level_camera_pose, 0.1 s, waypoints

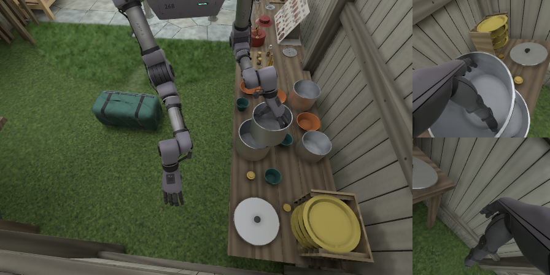R -135 887 254, -1 100 0, 10 0 -99, 96, tips 15 -12 123, 26 105 124, 5 106 125, -16 106 122, -40 102 103. L 272 787 545, -22 97 -8, -77 -12 63, 96, tips 14 13 121, 29 -131 106, 5 -132 107, -19 -131 103, -44 -121 86. Base. Camera 1867, -1 86 51, 100 2 0
R466722314499600500510500401096t500500500i500500500m500500500r500500500l500500500 L568697386478597492423488563096t500500500i500500500m500500500r500500500l500500500 B500500500

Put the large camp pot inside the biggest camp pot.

R466722313499600499510499400096 L568696386478597492423487563096t511545458i501491492m500488492r500499500l496486471 B502480508
